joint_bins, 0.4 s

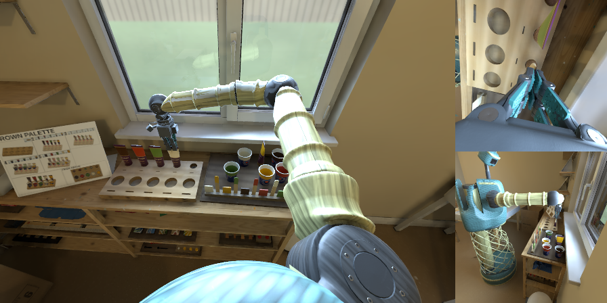R joints 99 42 73 91 97 79 -3, 822 -224 170, 0 0 -100, 77 -64 0, 3. Torso joints 665. Base. Head -37 42. Camera 118 -51 740, 60 -44 -67, -60 -80 0

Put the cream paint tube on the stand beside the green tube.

128 128 128 128 128 127 128 38 128 128 128 128 128 128
